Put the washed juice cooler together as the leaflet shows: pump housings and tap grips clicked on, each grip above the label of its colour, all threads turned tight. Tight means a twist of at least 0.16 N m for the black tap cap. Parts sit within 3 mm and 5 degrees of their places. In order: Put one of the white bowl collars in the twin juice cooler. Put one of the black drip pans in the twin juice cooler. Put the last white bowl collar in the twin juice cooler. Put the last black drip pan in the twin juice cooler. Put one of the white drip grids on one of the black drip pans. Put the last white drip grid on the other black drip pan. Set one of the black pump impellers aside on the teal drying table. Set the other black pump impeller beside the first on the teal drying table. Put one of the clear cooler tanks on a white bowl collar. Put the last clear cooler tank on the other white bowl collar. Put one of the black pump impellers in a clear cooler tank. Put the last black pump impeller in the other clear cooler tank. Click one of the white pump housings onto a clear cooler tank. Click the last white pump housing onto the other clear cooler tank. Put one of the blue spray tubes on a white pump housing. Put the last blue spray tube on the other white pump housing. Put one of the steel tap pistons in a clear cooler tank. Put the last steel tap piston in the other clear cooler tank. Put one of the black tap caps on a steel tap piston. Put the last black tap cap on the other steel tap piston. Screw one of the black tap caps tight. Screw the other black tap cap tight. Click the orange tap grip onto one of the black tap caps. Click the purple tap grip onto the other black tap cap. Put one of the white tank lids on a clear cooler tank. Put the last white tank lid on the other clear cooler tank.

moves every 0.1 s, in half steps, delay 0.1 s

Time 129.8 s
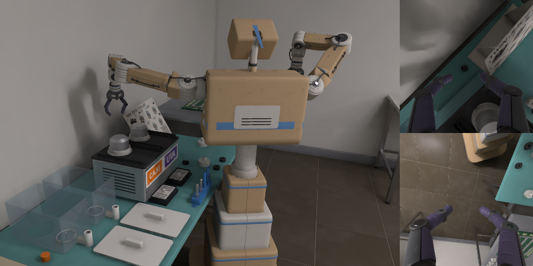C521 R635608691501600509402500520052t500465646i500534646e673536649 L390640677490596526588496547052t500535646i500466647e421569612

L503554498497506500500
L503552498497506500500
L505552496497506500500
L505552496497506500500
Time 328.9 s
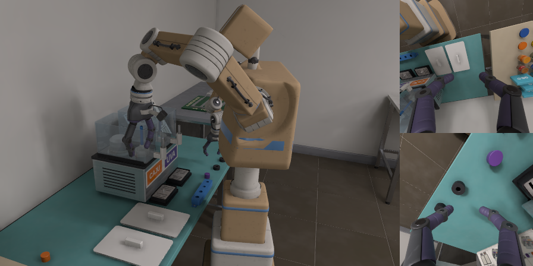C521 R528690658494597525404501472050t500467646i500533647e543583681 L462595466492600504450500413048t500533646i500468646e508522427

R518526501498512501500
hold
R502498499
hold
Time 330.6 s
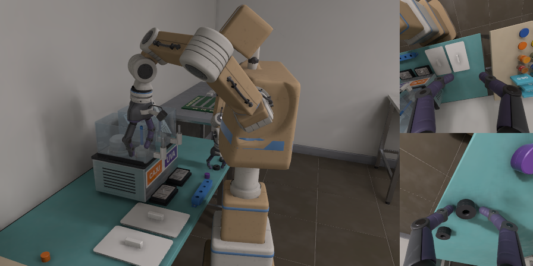C521 R532709658495597525402500482050t500467646i500533647e539594677 L462595466492600504450500413048t500533646i500468646e508522427

Rt500505500i500494500
Rt500505500i500494500
Rt500505500i500494500
Rt500505500i500494500
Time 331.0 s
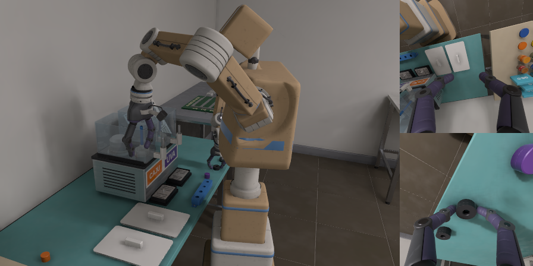C521 R532709658495597525402500482039t500473646i500527647e539594677 L462595466492600504450500413048t500533646i500468646e508522427

Rt500504499i500493498
Rt500510497i500484495
Rt500516494i500475490
Rt500517494
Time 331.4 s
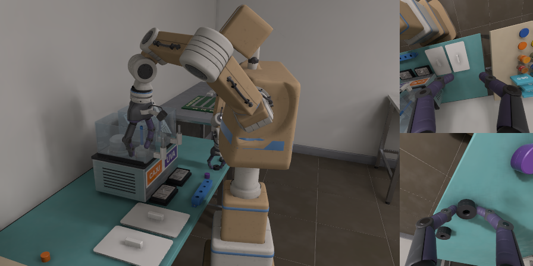C521 R532709658495597525402500482034t500475646i500525647e539594677 L462595466492600504450500413048t500533646i500468646e508522427

Rt500518494i500474491
Rt500517494
hold
hold
R502474499
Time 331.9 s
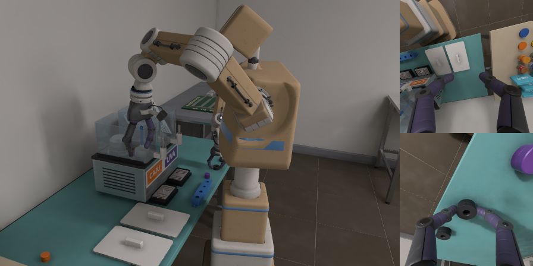C521 R532709658495597525402500482033t500475646i500525647e539594677 L462595466492600504450500413048t500533646i500468646e508522427

R499450496500498500500
R485436484500494500500
R468432466500488500500
R449436446500482500500
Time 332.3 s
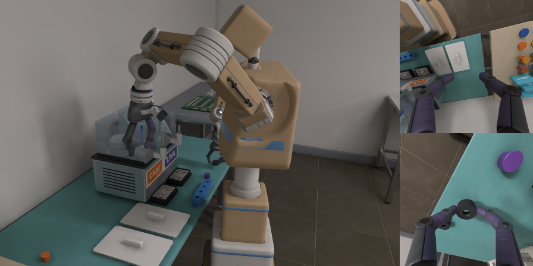C521 R530699656494597524402500479033t500475646i500525647e541589679 L462595466492600504450500413048t500533646i500468646e508522427

R436444433502478499500e410514467
R430452425502474499500e384520447
R430460425503474500500
R431460420503470500500e376506417
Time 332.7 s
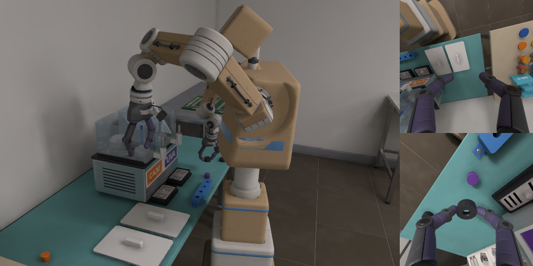C521 R516688642490597522407499462033t500475646i500525647e527590674 L461595466492600504450500413048t500533646i500468646e508522427

R434456420503468500500e373476407
R439446420503464500500e379450399
R445438424503462500500e396428401
R451428432502464499500e421406407
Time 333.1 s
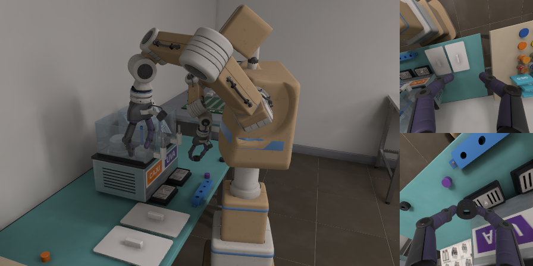C521 R502678625484597520420499441033t500475646i500525647e502586656 L462595466492600504450500413048t500533646i500468646e508522427

R456420438502466499500e441392422
R461414444502468499500e466384432
R463410447502470499500e486392457
R463408450499474498500e506406475
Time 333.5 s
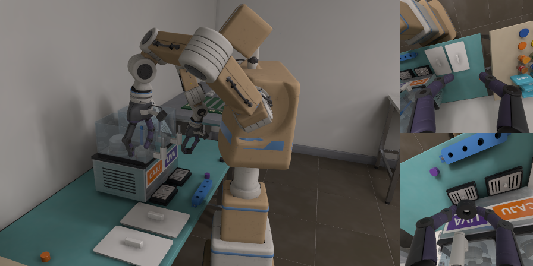C521 R493661612480596517437500422033t500475646i500525647e488564638 L462595465492600504450500413048t500533646i500468646e508521427

R461406451499476498500
R458408454500478500500
R455410454500480500500e528414483
R451412452500480500500e531418481
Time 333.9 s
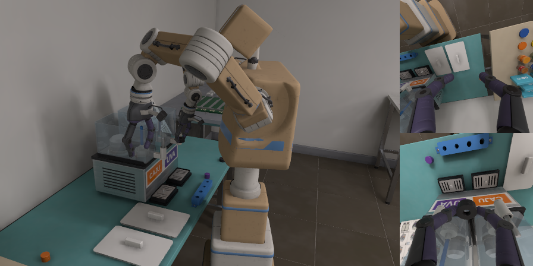C521 R483641601477596513452501413033t500475646i500525647e490545633 L462595465492600504450500413048t500533646i500468646e508521427

R449418449500482500500e525438483
R442432446500482500500e511464476
R439452446500484500500e500484464
R456494461e488508469
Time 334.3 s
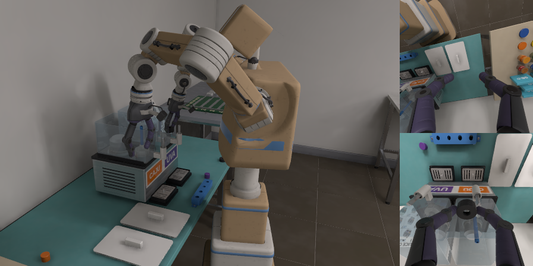C521 R471625589476597510464501407033t500475646i500525647e495530628 L462595465492600504450500413048t500533646i500468646e508521427

R477530480e480526478
R491528495498500501500
R500510500
hold
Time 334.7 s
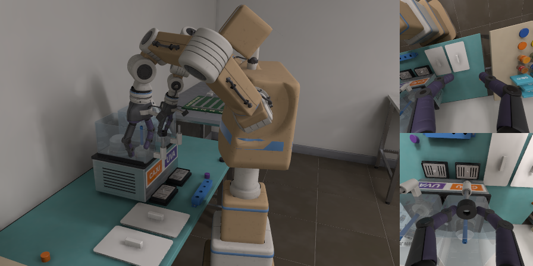C521 R466629585476597510466501406033t500475646i500525647e493533623 L461595465492600504450500413048t500533646i500468646e508522427

hold
hold
hold
R502498503
R502498506
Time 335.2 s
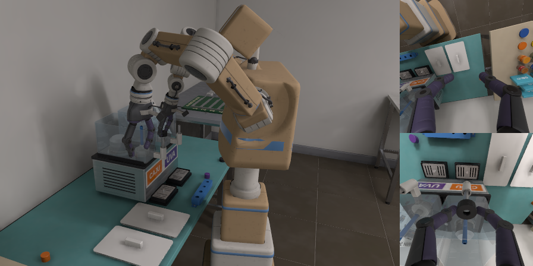C521 R466629585476597509466501406033t500475646i500525647e493533623 L462595465492600504450500413048t500533646i500468646e508522427

hold
hold
hold
R503506500498498501500
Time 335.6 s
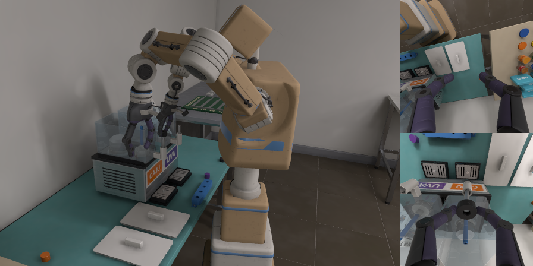C521 R466629585476597509466501406033t500475646i500525647e493533623 L462595465492600504450500413048t500533646i500468646e508522427

R504514502496498501500
R504522502
R504526502
R504530502
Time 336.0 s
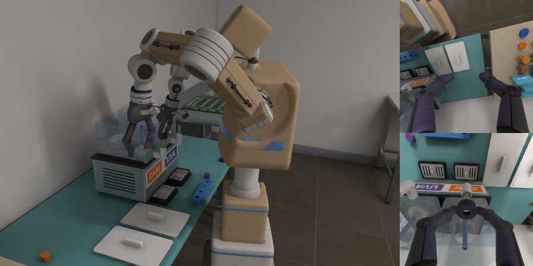C521 R466633585476597507467499406033t500475646i500525647e492536624 L462595465492600504450500413048t500533646i500468646e508522427

R501530502
R503534500
R504538502
R504532502
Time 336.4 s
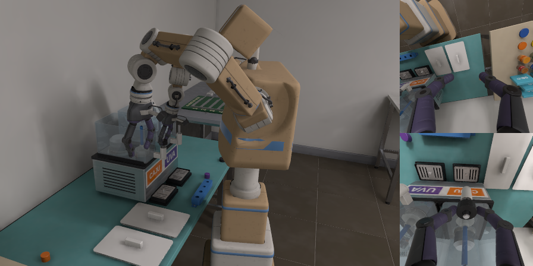C521 R466641585476597508467499406033t500475646i500525647e489541623 L462595465492600504450500413048t500533646i500468646e508522427

R502522503
hold
R503502500
hold
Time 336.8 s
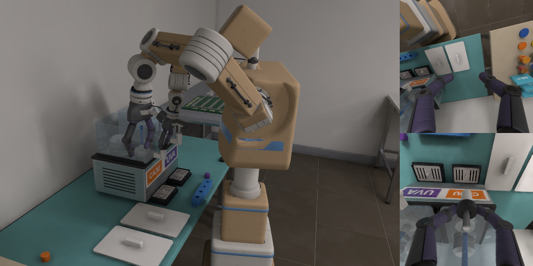C521 R466645585476597508467499406033t500476646i500525647e487545622 L462595465492600504450500413048t500533646i500468646e508522427

hold
Rt500513496i500480493
Rt500504499i500493498
Rt500499500i500501500
Rt500497500i500503500
Rt500495500i500505500
Rt500492500i500508500
Ri500506500
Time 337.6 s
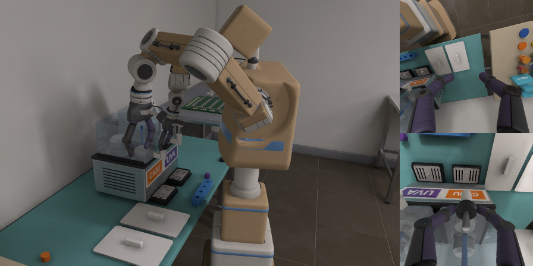C521 R466646585476597507467499406042t500471646i500529647e487545622 L462595465492600504450500413048t500533646i500468646e508522427

Rt500497500i500503500
hold
hold
R502468503
R502438503e519454508
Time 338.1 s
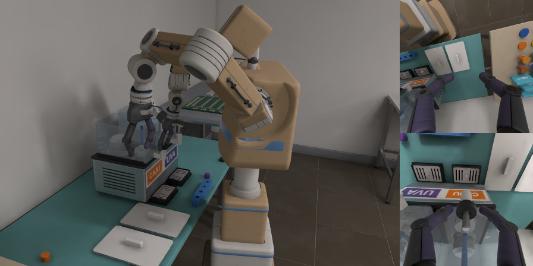C521 R466646585476597507467499406051t500466646i500533647e487546622 L462595465492600504450500413048t500533646i500468646e508522427

R504420502e526442510
R508416504e530444515
R524422517e534448527
R542442533e535458538
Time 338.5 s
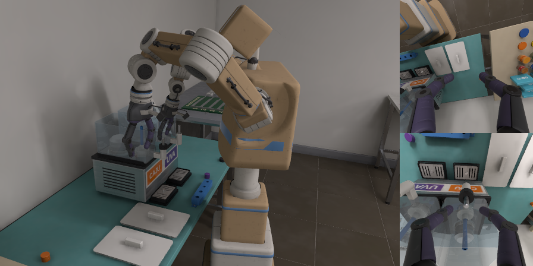C521 R467630585475597507467499406050t500466646i500533647e493534625 L462595465492600504450500413048t500533646i500468646e508522427

R552496543
R556550545
R551580541
R547590539
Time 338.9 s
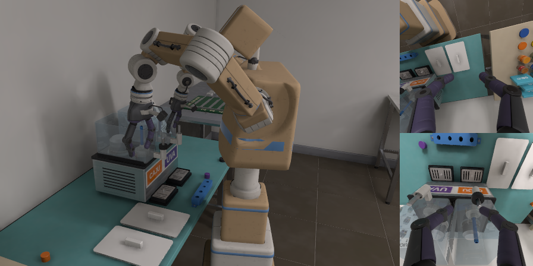C521 R476629593475597507467498406050t500466646i500533647e496532632 L462595465492600504450500413048t500533646i500468646e508522427

R543592538500502500500
R541592536500504500500
R539594536500504500500e478584507
R537592537500504500500e486592514
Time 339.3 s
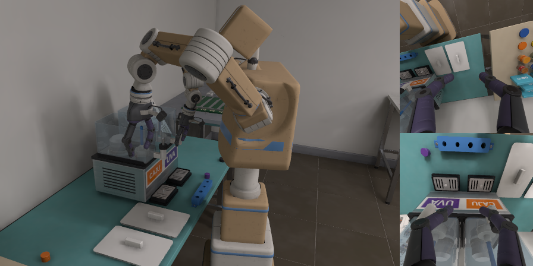C521 R485649601476597508466499406050t500466646i500533647e490548635 L462595465492600504450500413048t500533646i500468646e508522427

R537590537500506500500e500606536
R538590541500508500500e515612552
R542586546500508503500e534610562
R546580548500508503500e554604574
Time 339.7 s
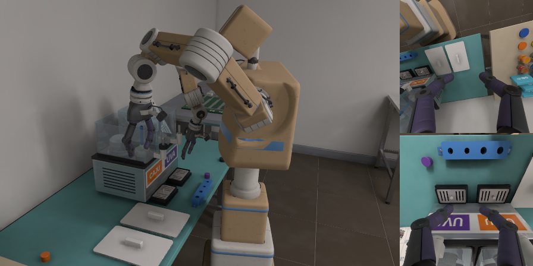C521 R492669609477597509461499408050t500467646i500533647e490569641 L462595465492600504450500413048t500533646i500468646e508522427

R551574554500510500500e582596591
R554562562500512500500e603574594
R562548571501514502500e621550603
R567532575500514503500
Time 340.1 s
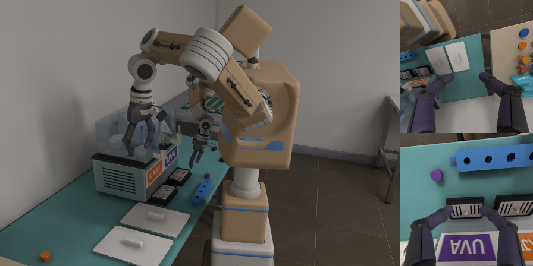C521 R503686620478597511455500411050t500467646i500533647e505590658 L462595465492600504450500413048t500533646i500468646e508522426

R569516573498514501500
R565508569498512501500e637474573
R547518549498510501500e602488542
R524528530500508503500e554502516
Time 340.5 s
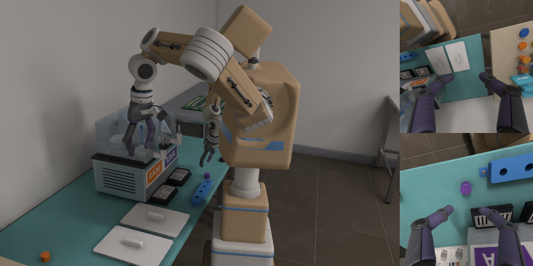C521 R517691636479597514445501416050t500467646i500533647e533590676 L462595466492600504450500413048t500533646i500468646e508522427

R507520512
R501506502
R500498497
hold
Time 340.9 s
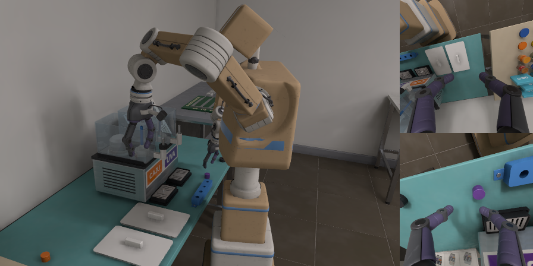C521 R520696641479597515442501418050t500467646i500533647e540591678 L462595466492600504450500413048t500533646i500468646e508521427

hold
hold
R500498497
R501496494
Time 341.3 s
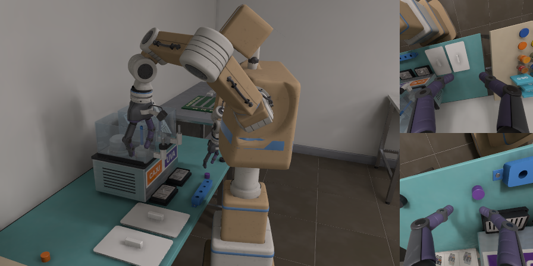C521 R520696641479597515443500418050t500467646i500533647e540591678 L462595466492600504450500413048t500533646i500468646e508522427

hold
R502498499
hold
hold
B501497497
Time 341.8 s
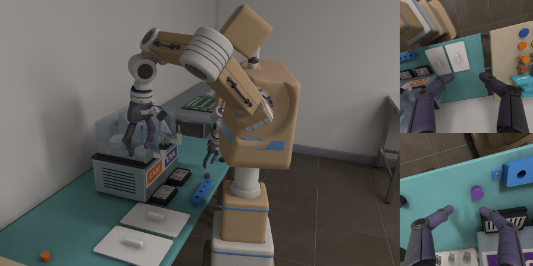C521 R520696640479597515443500418050t500467646i500533647e540591678 L462595466492600504450500413048t500533646i500468646e508521427

B505486486
B509471472
B512459461
B514451453
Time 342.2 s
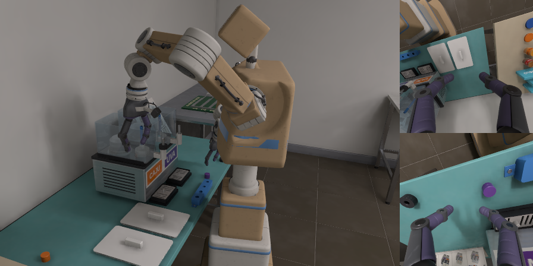C521 R524695650480596517438500422050t500467646i500533647e544591685 L456595479492600505445500416048t500533646i500468646e502521436

B516446449
B516447449
B514453455
B510464465
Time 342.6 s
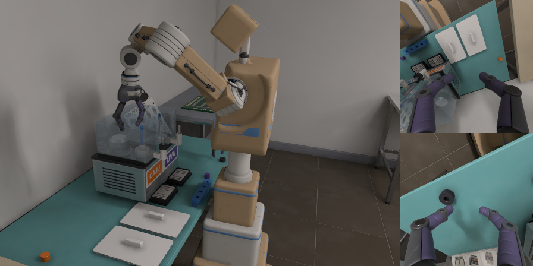C521 R537696677482597519427500432050t500467646i500533647e561591707 L444595518493600505433500425048t500533646i500468646e484522466

B506479480
hold
hold
hold
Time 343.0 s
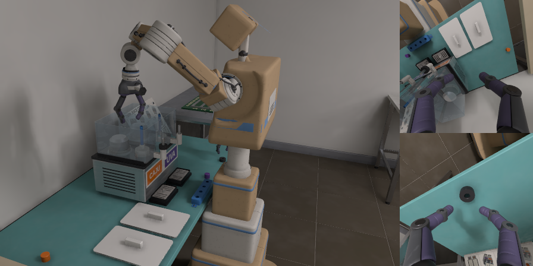C521 R542696685483597520424500435050t500467646i500533647e570591717 L442595531493600506430500429048t500533646i500468646e477522481

hold
hold
hold
hold
